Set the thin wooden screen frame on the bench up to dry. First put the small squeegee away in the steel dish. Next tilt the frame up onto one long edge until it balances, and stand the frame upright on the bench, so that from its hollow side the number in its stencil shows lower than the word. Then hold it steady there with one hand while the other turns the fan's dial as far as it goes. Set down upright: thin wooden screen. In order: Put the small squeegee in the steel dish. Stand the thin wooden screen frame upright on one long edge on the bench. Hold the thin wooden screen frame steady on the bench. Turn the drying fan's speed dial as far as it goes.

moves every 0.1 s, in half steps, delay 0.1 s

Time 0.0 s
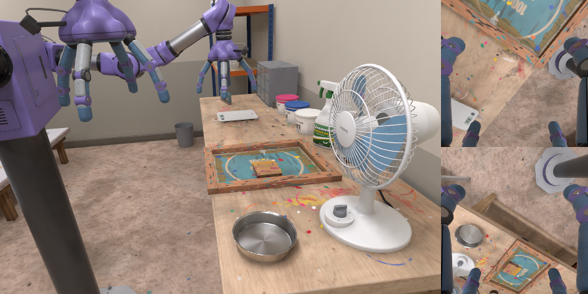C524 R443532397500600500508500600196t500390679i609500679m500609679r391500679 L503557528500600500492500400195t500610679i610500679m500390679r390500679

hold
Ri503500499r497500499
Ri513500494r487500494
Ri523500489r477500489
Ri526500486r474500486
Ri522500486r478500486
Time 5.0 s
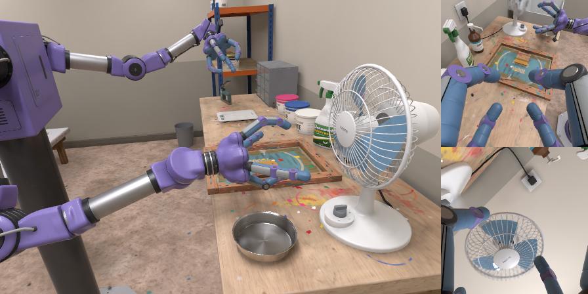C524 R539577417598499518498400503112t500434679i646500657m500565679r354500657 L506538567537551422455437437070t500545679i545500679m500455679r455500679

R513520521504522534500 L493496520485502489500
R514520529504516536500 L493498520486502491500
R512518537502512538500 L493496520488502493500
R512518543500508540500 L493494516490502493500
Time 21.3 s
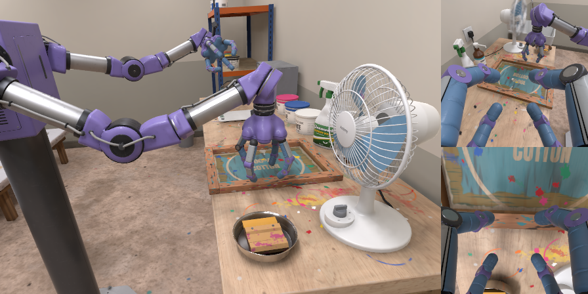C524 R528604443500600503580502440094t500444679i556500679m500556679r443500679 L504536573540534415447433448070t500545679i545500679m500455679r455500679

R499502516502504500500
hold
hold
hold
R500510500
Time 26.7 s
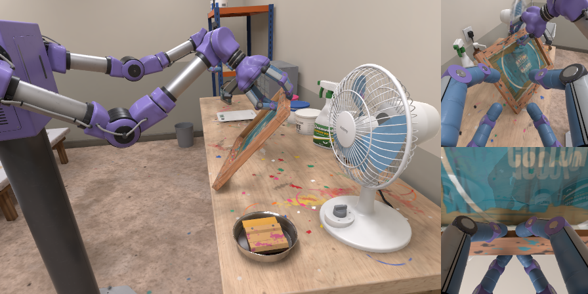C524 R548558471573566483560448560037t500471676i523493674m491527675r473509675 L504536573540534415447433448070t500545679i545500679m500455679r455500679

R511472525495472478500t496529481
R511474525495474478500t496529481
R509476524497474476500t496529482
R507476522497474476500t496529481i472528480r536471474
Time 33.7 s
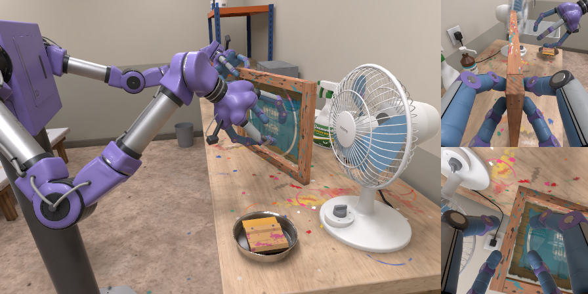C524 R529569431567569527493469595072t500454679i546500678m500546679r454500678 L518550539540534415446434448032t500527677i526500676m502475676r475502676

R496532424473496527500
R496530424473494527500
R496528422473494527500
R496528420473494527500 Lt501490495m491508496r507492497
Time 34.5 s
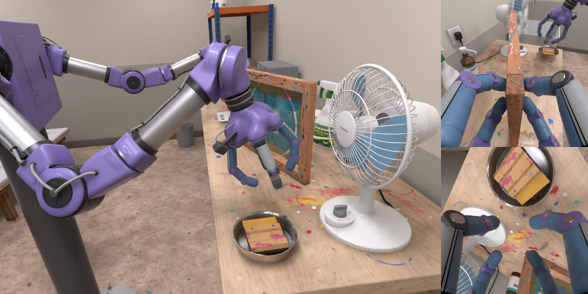C524 R527583397534594499489505599072t500454679i546500678m500546679r454500678 L518550539540534415446434448032t500526677i526500676m501475676r475502676

R497542432475496525500
R495542442477496521500
R494534458481498517500
R495526474487500511500 Lt501490495m490508496r507491497
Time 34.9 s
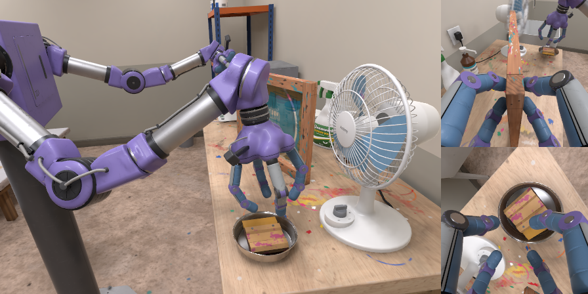C524 R525592382517597484484518597072t500454679i546500678m500546679r454500678 L518550539540534415446434448032t500526677i526500676m501475676r475502676

R497514488492500506500
hold
hold
hold
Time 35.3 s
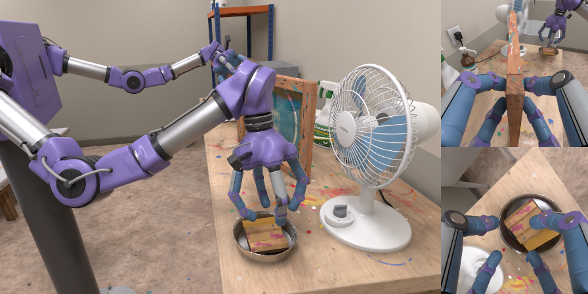C524 R524594379513597480483522596072t500454679i546500678m500546679r454500678 L518550539540534415446434448032t500526677i526500676m501474676r475502676

hold
R500502500
hold
R500502500
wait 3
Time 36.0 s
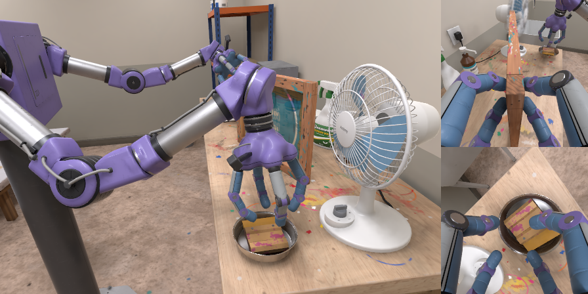C524 R524595379513597480483522596072t500454679i546500678m500546679r454500678 L518550539540534415446434448032t500526677i526500676m501474676r475502676

Rt500497501i505500502m500503501r495500502 Lt501490494r508490496
Rt500482505i524500505m500519504r474500505
Rt500464505i556500502m500541505r433500499
Rt500448501i584500485m500552501r421500488
Rt500453496i569500481m500547496r433500480
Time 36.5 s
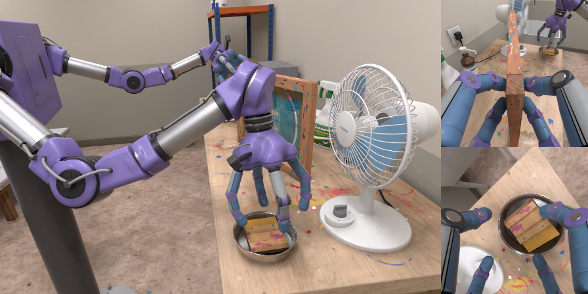C524 R524595379513597480483522596123t500429684i581500684m500572684r413500684 L518550539540534415446434448032t500526676i526500676m501474676r475502676

Rt500471494
Rt500487496i516500489r484500489
Ri513500490r487500490
Rt500499500
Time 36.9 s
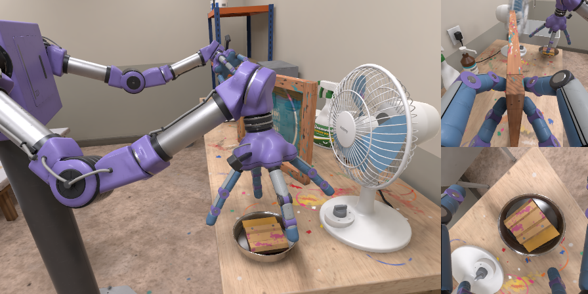C524 R524595379513597480483522596196t500390679i637500664m500609680r362500664 L518550539540534415446434448032t500526676i526500676m501474676r475502676

hold
R502502504500500502500
R506506508500500504500
R515512515499500510500 L500502502500502500500
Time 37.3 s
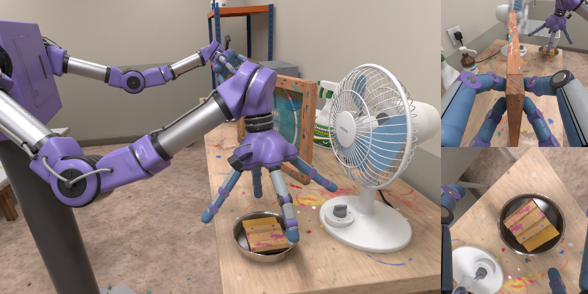C524 R525595380512597480482522596196t500390679i645500658m500609679r355500658 L518550539540534415446434448032t500526676i526500676m501474676r475502676

R521518525497498516500
R530524533497498520500
R534526532497500520500
R533524526497500516500
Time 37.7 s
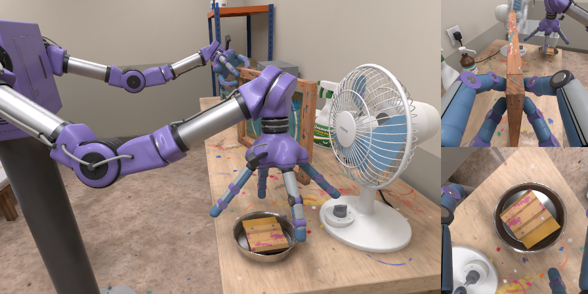C524 R529599385499598479479521596196t500390679i645500658m500609679r355500658 L518550539540534415446434448032t500526676i526500676m501474676r475502676

R529522517497498510500
R522520509
R516518503500500500500
R510514499r498500498
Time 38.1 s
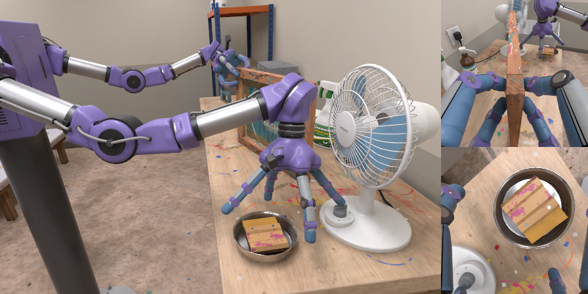C524 R534604388492597477477520595196t500390679i645500658m500609679r354500658 L518550539540534415446434448032t500526676i526500676m501474676r475502676

R502512498
R500512498
hold
hold
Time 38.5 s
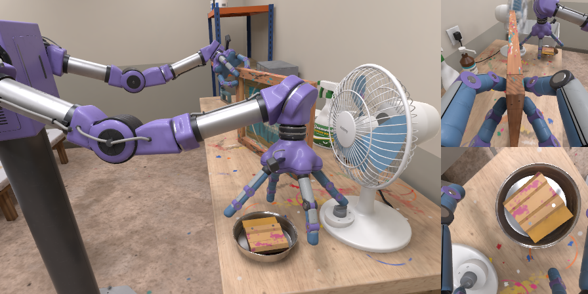C524 R536605388495597478477520595196t500390679i645500658m500609679r354500657 L518550539540534415446434448032t500526676i526500676m501474676r475502676

hold
hold
R500496506
R505490512r500500499
R509494520
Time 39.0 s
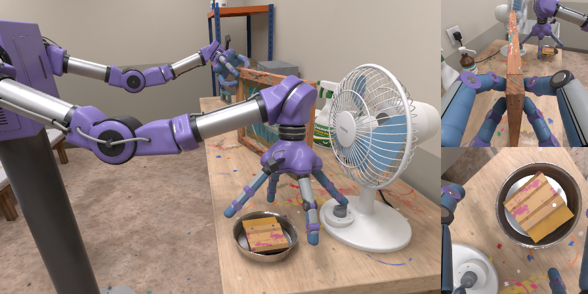C524 R536605388495597478478520595196t500390679i645500658m500609679r354500657 L518550539540534415446434448032t500526676i526500676m501474676r475502676

R511502521
R509506510r498500498
R506510496r497500497
R503512486r497500497 L498502502
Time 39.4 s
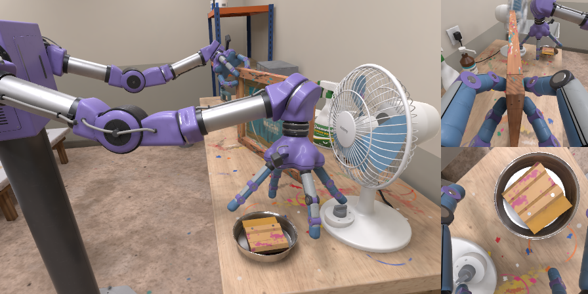C524 R538605392493597478477520595196t500390679i645500658m500609679r358500661 L518550539540534415446434448032t500526676i526500676m501474676r475502676

R503514484r496500496
R501514482r495499495
R499516480r495497495
R499512482r495495495
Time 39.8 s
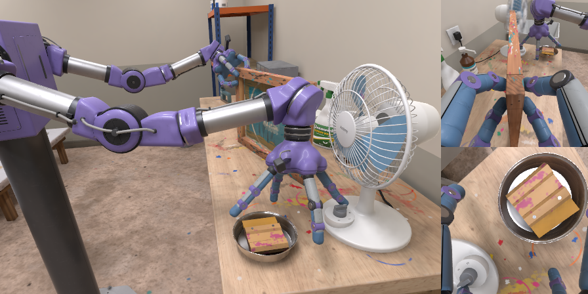C524 R539607390494597478476520595196t500390679i645500658m500609679r357504660 L518550539540534415446434448032t500526676i526500676m501474676r475502676

R499506486r496495496 L500502502
R497502488r497495497 Lt501490495
R497500488r500495499
R493502486
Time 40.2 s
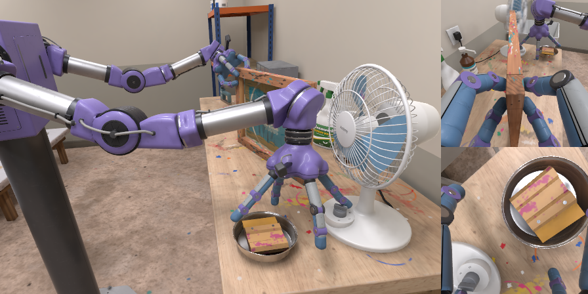C524 R539608388495597478476520595196t500390679i645500658m500609679r353502657 L518550539540534415446434448032t500526676i526500676m501474676r475502676

R487506489r501496499
R481512487r501497500
R477518485r502497500
R479518485r502498501
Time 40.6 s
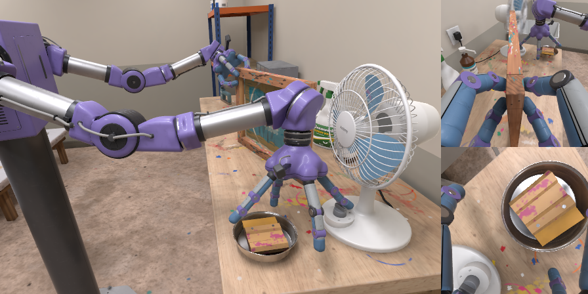C524 R538608386495597478476520595196t500390679i645500658m500609679r350498654 L518550539540534415446434448032t500526676i526500676m501474676r475502676

R486516491r503500501
R490510495r503501501
R488508497r503502501
R486508497r503502501
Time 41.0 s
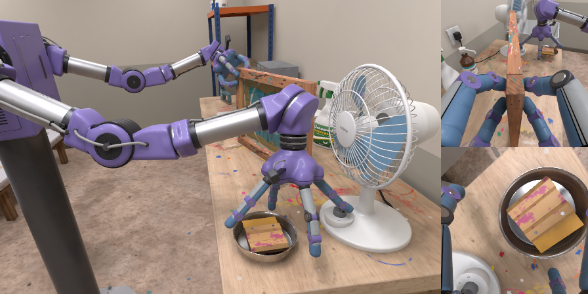C524 R536609384496597478478520595196t500390679i645500658m500609679r348496652 L518550539540534415446434448032t500526676i526500676m501474676r475502676

R484506499r503503501
R484504499r504503502
R484504501r504504503
R486504501r505505503
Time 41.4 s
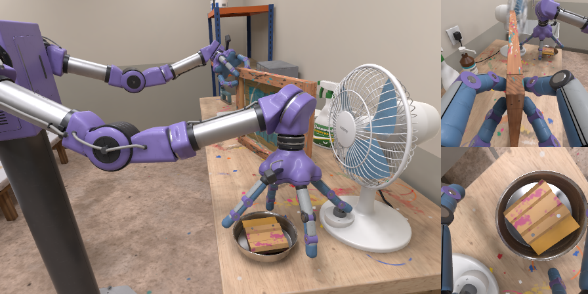C524 R534609384495597478479520596196t500390679i645500658m500609679r346496649 L518550539540534415446434448032t500526676i526500676m501474676r475502676

Rr505505504
Rr506506504
Rr507506505
Rr507506505
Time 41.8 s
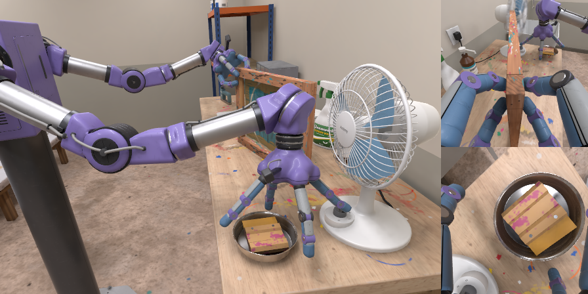C524 R533609384495597478480520596196t500390679i645500658m500609679r345498648 L518550539540534415446434448032t500526676i526500676m501474676r475502676

R492508502r507506506
Rr508506506
R500502500r508506506
R520488495r508506506
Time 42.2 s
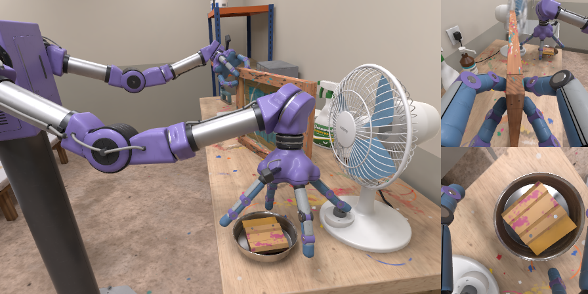C524 R533608384495597478480520596196t500390679i645500658m500609679r345499648 L518550539540534415446434448032t500526676i526500676m501474676r475502676

R526474493r507505506
R518470495r504503501
R504472498r502501500
R492480498500498496500r497496497
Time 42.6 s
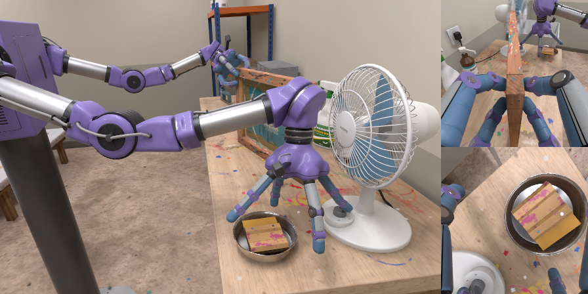C524 R537604383493597478478520596196t500390679i645500658m500609679r357505660 L518550539540534415446434448032t500526676i526500676m501474676r475502676

R480484495499500490500r497495498
R467484490501500486500r497495498
R461478488503500484500r496498497
R457476488503500482500r497499497
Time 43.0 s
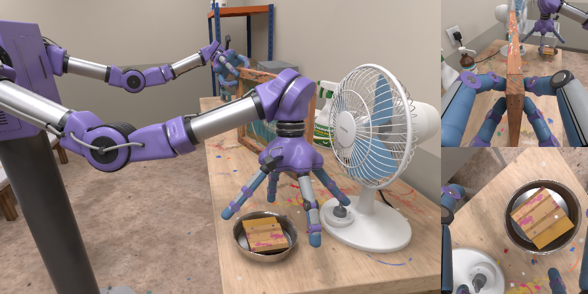C524 R534600382500598478479522595196t500390679i645500658m500609679r357501660 L518550539540534415446434448032t500526676i526500676m501474676r475502676

R457476490503500484500
R468482492503500488500
R480490495502500494500
R492496498
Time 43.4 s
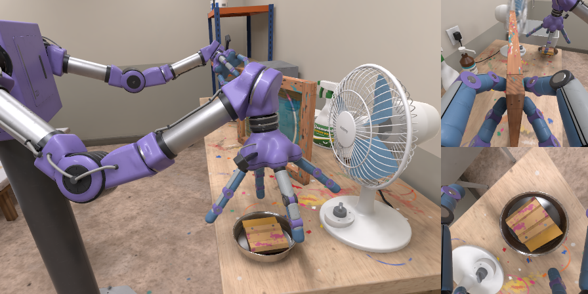C524 R526595380512597479481523596196t500390679i645500658m500609679r354500658 L518550539540534415446434448033t500526676i526500676m501474676r475502676

R498498500500500500500
hold
hold
hold
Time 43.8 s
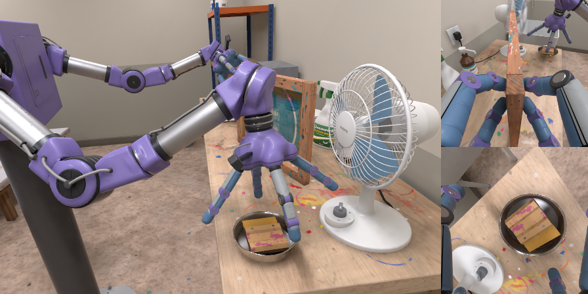C524 R525594379513597479482523596196t500390679i645500658m500609679r354500657 L518550539540534415446434448032t500526676i526500676m501474676r475502676

hold
hold
hold
hold
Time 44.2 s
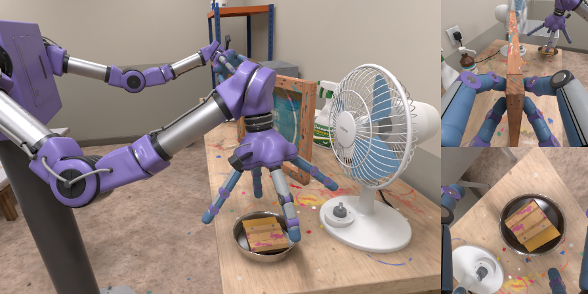C524 R525595379513597480482523596196t500390679i645500658m500609679r354500657 L518550539540534415446434448032t500526676i526500676m501474676r475502676

hold
Lt501494497i494504498m496505498r505496498
Lt500499500i499500500m499500500r500499500
Lt500502500i502500500m500498500r498500500
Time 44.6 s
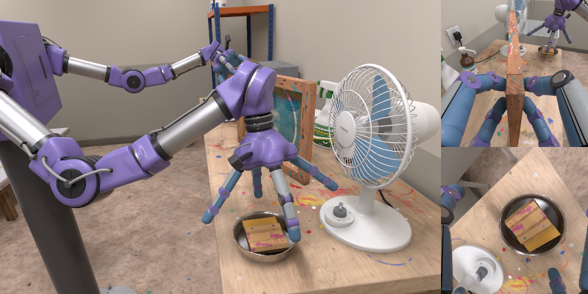C524 R525595379513597480482523596196t500390679i645500658m500609679r354500657 L518550539540534415446434448033t500527676i526499676m501474676r475502676

Lt500504500i504501500m499496500r496499500
Lt500510500i510501500m499489501r488499501
Lt500520501i520501501m498479502r478498502
Lt500516502m499482502r481498502
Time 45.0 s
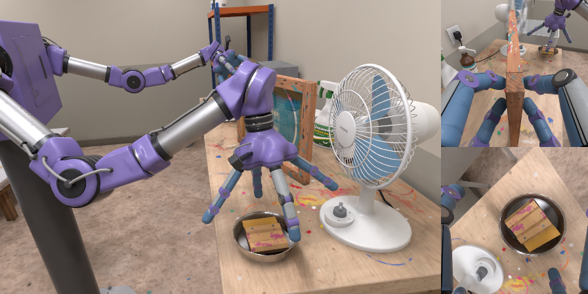C524 R525594379513597480482523596196t500390679i645500658m500609679r354500657 L518550539540534415446434448042t500531677i531499677m501470676r471502676

Li511500501m499489501r488499501
Li503500501
Li500500501
R498500500 Li500500501
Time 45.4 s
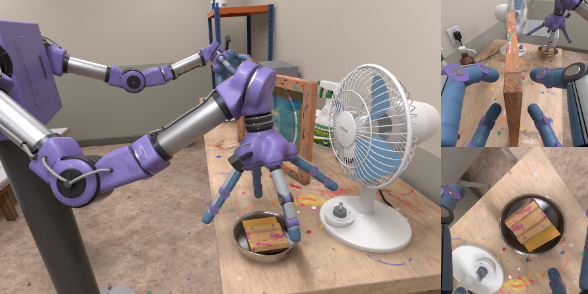C524 R525594379513597480482523596196t500390679i645500658m500609679r354500657 L518550539540534415446434448074t500547679i547500678m500453678r453500678

R492500498 L498498504
R482498497502500498500 L495496512
R470496496 L491492518r500500501
R460494494500500498500 L487490527
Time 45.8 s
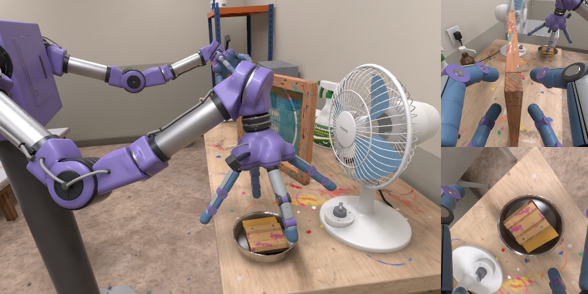C524 R523594379514597480482522596196t500390679i645500658m500609679r354500657 L517550540540534415446434448075t500548679i547500679m500453678r452500678

R452494492500498496500 L484486537
R450494493502498496500 L478482545
R454494494 L475478549
R464496496502500500500 L475480553
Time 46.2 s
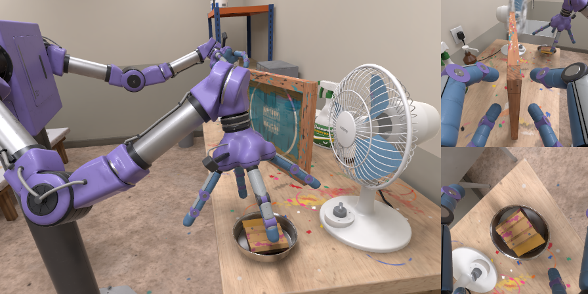C524 R513593378517596480482523596196t500390679i645500658m500609679r354500657 L514547547540534415446434448075t500548679i547500679m500453678r452500679

R474496497 L477480553
R484498497502500500500 L480482543
L488488531
L493494516
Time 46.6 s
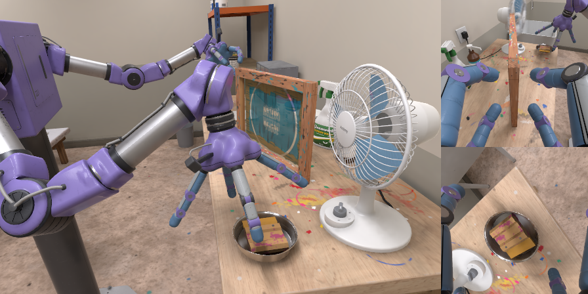C524 R507592377518596481482522596196t500390679i645500658m500609679r354500657 L509542558540534415446434448075t500548679i547500679m500453678r452500679

hold
hold
L500500500
hold
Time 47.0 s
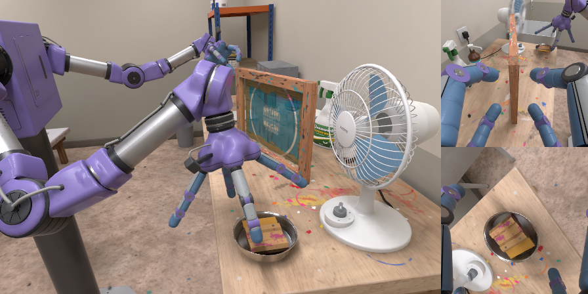C524 R507592377518597481482522596196t500390679i645500658m500609679r354500657 L508542560540534415446434448075t500548679i547500679m500453678r452500679

hold
hold
hold
hold
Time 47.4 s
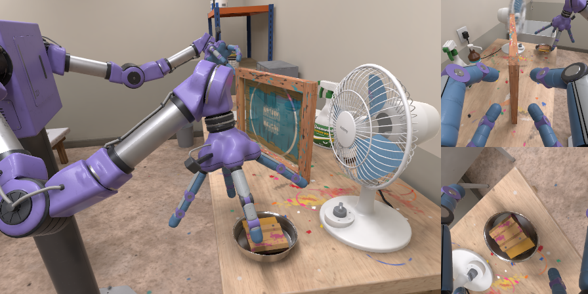C524 R507592377518597481482522596196t500390679i645500658m500609679r354500657 L508542560540534415446434448075t500548679i547500679m500453678r452500679

hold
hold
hold
hold
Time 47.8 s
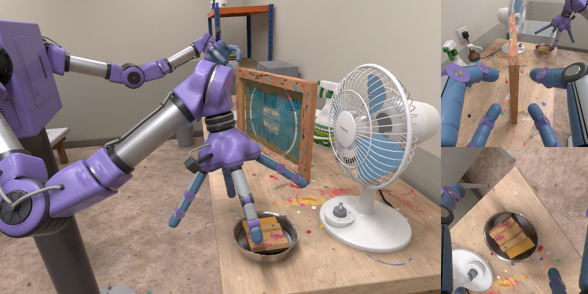C524 R507592377518597481482522596196t500390679i645500658m500609679r354500657 L508542560540534415446434448075t500548679i547500679m500453678r452500679

hold
hold
hold
hold
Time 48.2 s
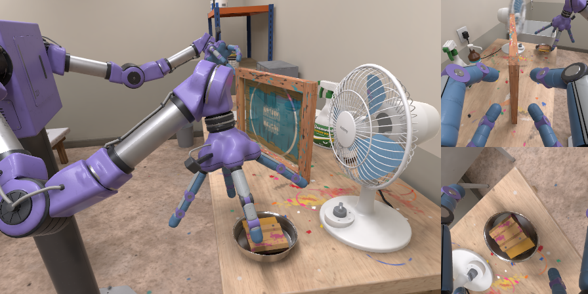C524 R507592377518597481482522596196t500390679i645500658m500609679r354500657 L508542560540534415446434448075t500548679i547500679m500453678r452500679

hold
hold
hold
hold
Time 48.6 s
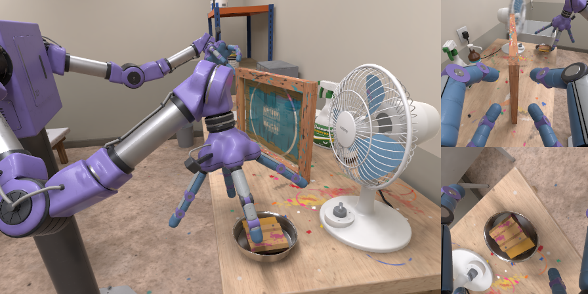C524 R507592377518597481482522596196t500390679i645500658m500609679r354500657 L508542560540534415446434448075t500548679i547500679m500453678r452500679

hold
hold
hold
hold
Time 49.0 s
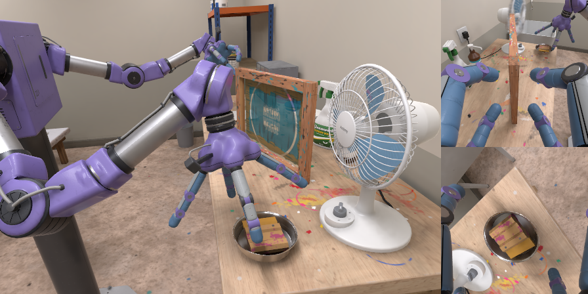C524 R507592377518597481482522596196t500390679i645500658m500609679r354500657 L508542560540534415446434448075t500548679i547500679m500453678r452500679

done
